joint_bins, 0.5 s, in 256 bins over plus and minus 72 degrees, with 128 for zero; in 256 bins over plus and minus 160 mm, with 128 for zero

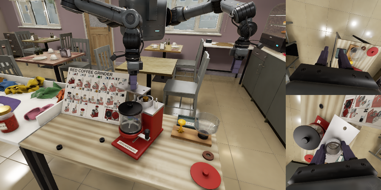R joints 111 51 -120 107 -74 8 72, 467 -310 1039, 0 -1 -100, -95 32 0, 51. L joints 108 22 -122 65 -75 25 -4, 619 241 1078, 0 0 -100, 71 -71 0, 34. Torso joints 488. Base. Camera 1095 -589 1344, -78 42 -47, 47 88 1

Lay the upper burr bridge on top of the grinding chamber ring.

121 110 130 115 133 130 139 109 128 128 128 128 128 128 128 91 127 128 128 128
